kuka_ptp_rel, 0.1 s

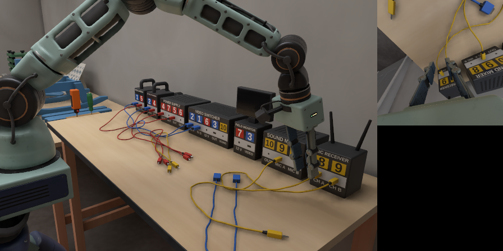R joints 23 45 -26 78 36 50 -48, 566 -394 103, 30 -7 -95, 23 97 0, 34. Torso joints 315. Base. Camera -70 -751 415, 59 75 -30, 79 -61 0

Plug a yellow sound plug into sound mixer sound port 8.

PTP_REL {A1 -0.93, A2 -2.13, A3 -1.95, A4 4.61, A5 0.24, A6 -2.61, A7 3.80}
